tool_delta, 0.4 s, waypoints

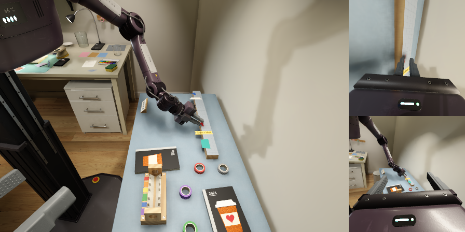R -168 214 110, 42 7 91, 87 -32 -38, 110. L 145 576 661, 82 58 4, 57 -82 2, 14. Base. Camera 628, 2 63 77, 100 -3 0

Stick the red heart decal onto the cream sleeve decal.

R500500500 L500500500500499501486 B500500500
